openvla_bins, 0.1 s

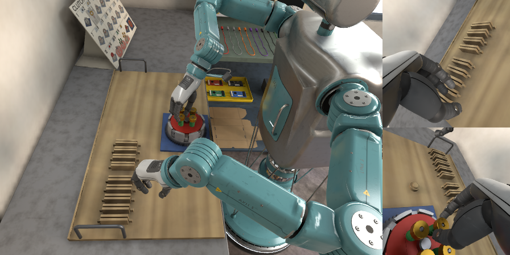R -30 -38 852, -10 71 69, -71 44 -55, 10, tips 14 29 124, 16 64 126, 6 44 74. L -90 154 645, -8 70 71, 91 34 -23, 25, tips 15 -27 124, 24 -67 125, 6 -67 125. Base. Camera 1552, 8 -69 -72

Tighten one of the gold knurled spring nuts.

128 128 128 128 128 128 33 127 124 129 128 132 129 128 128 128 128 128 128 128 128 128 68 128 128 128 128 128 128 128 128 128 128 128 128
